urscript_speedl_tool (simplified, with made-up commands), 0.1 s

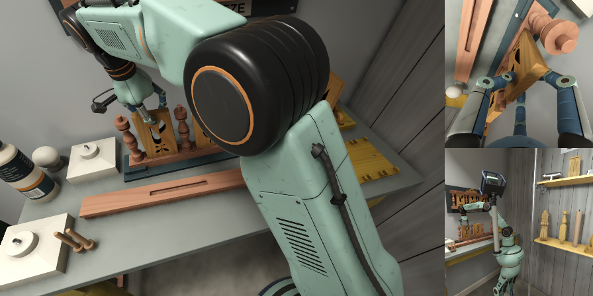R -195 380 448, 12 98 17, -29 -13 95, 37, tips 0 -14 148, 25 21 146, -26 20 147. Base. Head -17 49. Camera 560, 0 75 66, 100 0 0

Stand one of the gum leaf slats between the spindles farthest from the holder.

speedl(in_tool([-0.001, 0.006, 0.002, 0.00, 0.00, 0.00]), a=5)
rq_move(177)
set_thumb([0.000, -0.022, -0.005])
set_index([0.019, 0.010, 0.000])
set_middle([-0.021, 0.010, 0.000])
set_base([0.000, 0.000, 0.00])
set_head([0.00, 0.00])
